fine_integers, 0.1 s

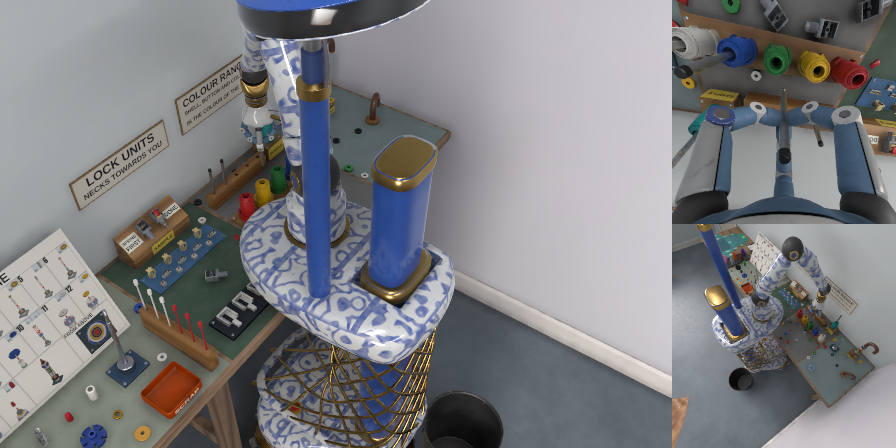R 404 -193 174, 1 0 -100, 32 95 0, 4, tips 0 -11 131, 9 5 132, -8 4 132. Base. Camera -625 876 1376, 40 -56 -72, -81 -58 0
40435,-19321,17386,5149,30906,27,399,0,-1054,13150,923,509,13190,-779,430,13216,0,0,0

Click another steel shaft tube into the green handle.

37605,-20587,18165,7292,30471,17,0,0,-308,12624,-203,-139,12287,360,-202,12292,-6,17,0
